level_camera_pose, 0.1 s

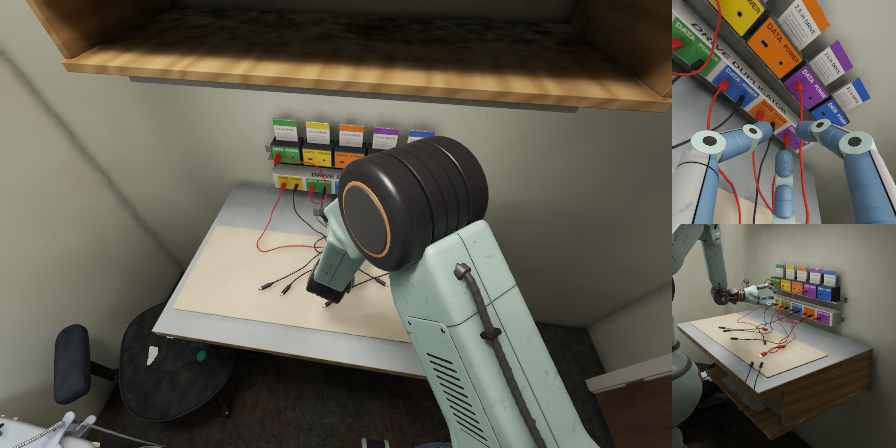R 58 543 512, 29 15 95, 91 -34 -23, 26, tips 0 -21 147, 19 11 147, -18 10 146. Base. Head 8 50. Camera 1555, 0 77 64, 100 0 0
R515636378529515595591466477026t500500500i500500500m500500500 B500500500 E500500

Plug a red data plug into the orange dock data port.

R514636375517523596592460493026
